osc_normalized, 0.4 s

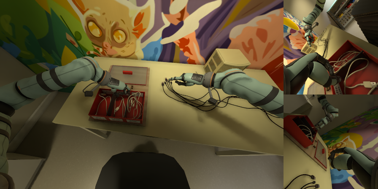R 510 -180 151, 39 25 -89, 34 85 39, 0, tips 27 65 79, 24 92 102, 5 34 54. L 456 112 119, 7 -1 -100, -6 100 -2, 12, tips 17 -17 105, 17 -27 84, 3 -55 105. Base. Head 2 44. Camera 187 2 533, 55 2 -84, 3 -100 -1

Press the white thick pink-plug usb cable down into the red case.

[0.000, -0.002, 0.000, 0.000, 0.000, 0.000, 1.00, 0.000, 0.000, 0.000, 0.000, 0.000, 0.000, 0.000, 0.000, 0.000, -0.022, -0.193, -0.184, 0.025, 0.089, -0.070, 0.71, 0.000, 0.000, 0.000, 0.000, 0.000, 0.000, 0.000, 0.000, 0.000, 0.000, 0.000, 0.000, 0.000, 0.000]
